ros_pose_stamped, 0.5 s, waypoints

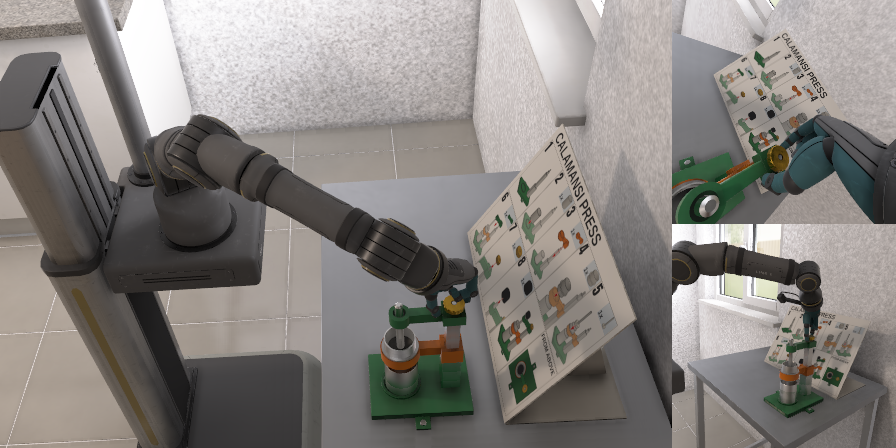R 497 -319 1040, 0 0 -100, 90 43 0, 25, tips 12 14 104, 12 65 105, 5 37 62. Base. Camera 383 -985 1896, -4 70 -71, 100 -1 -8
pose: {position: {x: 0.4970, y: -0.3191, z: 1.0398}, orientation: {x: 0.536, y: 0.844, z: 0.002, w: 0.002}}
gripper: {position: 0.0248}
thumb: {thumb_x: 0.0123, thumb_y: 0.0136, thumb_z: 0.1044}
index: {index_x: 0.0123, index_y: 0.0650, index_z: 0.1054}
middle: {middle_x: 0.0055, middle_y: 0.0369, middle_z: 0.0622}
base: {forward: 0.0000, left: 0.0000, turn_left: 0.000}

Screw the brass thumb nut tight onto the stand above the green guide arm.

pose: {position: {x: 0.4783, y: -0.3464, z: 1.0408}, orientation: {x: 0.535, y: 0.845, z: -0.004, w: 0.000}}
gripper: {position: 0.0132}
thumb: {thumb_x: 0.0125, thumb_y: 0.0129, thumb_z: 0.1044}
index: {index_x: 0.0129, index_y: 0.0616, index_z: 0.1049}
middle: {middle_x: 0.0054, middle_y: 0.0370, middle_z: 0.0622}
base: {forward: -0.0001, left: 0.0002, turn_left: 0.001}
